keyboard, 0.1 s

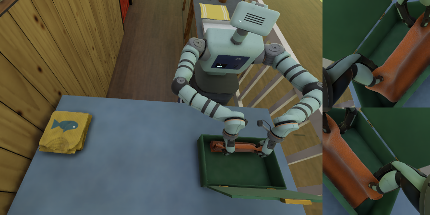R 360 775 260, 1 97 25, 10 25 -96, 5, tips 15 32 104, 18 50 105, 3 50 105. L 526 775 254, 1 97 26, 18 -25 95, 6, tips 12 -31 104, 17 -49 105, 3 -50 104. Base. Camera 1697, 4 85 53, 100 -5 0

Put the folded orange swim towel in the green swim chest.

R> a1 f3 s5 k1 x5 L> f3 s5 k1 x6
